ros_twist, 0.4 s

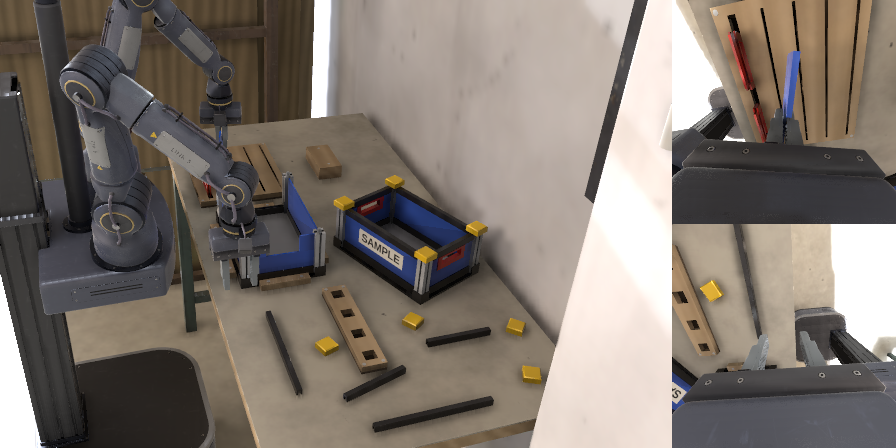R 260 -423 147, 0 0 -100, -100 0 0, 45. L 366 272 95, 1 1 -100, 97 -26 1, 3. Base. Camera 6 -1636 1086, 29 79 -54, 95 -32 4

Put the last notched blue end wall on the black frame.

right_twist: {linear: {x: -0.001, y: -0.001, z: 0.000}, angular: {x: 0.00, y: 0.00, z: 0.00}}
right_gripper: {position: 0.045}
left_twist: {linear: {x: 0.022, y: -0.123, z: 0.069}, angular: {x: 0.02, y: -0.04, z: -0.73}}
left_gripper: {position: 0.000}
cmd_vel: {linear: {x: 0.000, y: 0.000}, angular: {z: 0.000}}
